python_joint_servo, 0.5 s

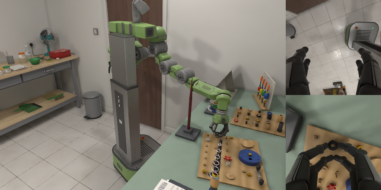R joints 90 47 23 17 34 -106 -21, 86 -796 44, 0 0 -100, 82 -57 1, 21, tips 18 -19 146, 18 18 146, -18 7 143, -18 -7 143. L joints 99 -59 95 77 117 151 108, 36 471 124, 0 0 -100, 0 -100 0, 126, tips 18 74 147, 18 -74 147, -18 -74 147, -18 74 147. Torso joints 700. Base. Camera -914 -1430 820, 52 75 -41, 82 -58 -3
right.servo_j([1.562, 0.816, 0.405, 0.305, 0.587, -1.841, -0.375])
right.gripper.move(0.021)
right.move_thumb(0.018, -0.019, 0.146)
right.move_index(0.018, 0.018, 0.146)
right.move_middle(-0.018, 0.007, 0.143)
right.move_ring(-0.018, -0.007, 0.143)
left.servo_j([1.728, -1.023, 1.658, 1.352, 2.048, 2.634, 1.892])
left.gripper.move(0.126)
left.move_thumb(0.018, 0.074, 0.147)
left.move_index(0.018, -0.074, 0.147)
left.move_middle(-0.018, -0.074, 0.147)
left.move_ring(-0.018, 0.074, 0.147)
torso.move(0.700)
base.move(0.000, 0.000, 0.000)

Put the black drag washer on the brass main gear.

right.servo_j([1.394, 0.355, 1.021, 0.420, 0.811, -2.253, -0.027])
right.gripper.move(0.007)
right.move_thumb(0.018, -0.013, 0.144)
right.move_index(0.018, 0.008, 0.143)
right.move_middle(-0.018, 0.006, 0.143)
right.move_ring(-0.018, -0.006, 0.143)
left.servo_j([1.729, -1.015, 1.640, 1.358, 2.057, 2.624, 1.899])
torso.move(0.704)
